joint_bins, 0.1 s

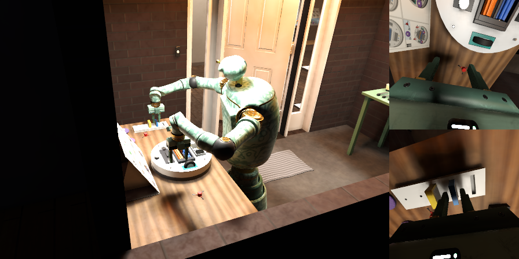R joints 84 57 -83 79 -127 97 69, 550 -408 53, 1 0 -100, -97 -24 -1, 28. L joints 107 58 -93 119 130 -111 22, 443 251 178, 0 0 -100, -97 -25 0, 68. Torso joints 261. Base. Camera 537 1465 1022, -12 -87 -49, -99 12 3

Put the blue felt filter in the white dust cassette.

128 128 128 127 128 128 127 0 128 128 128 128 128 128 128 158 128 128 128 128
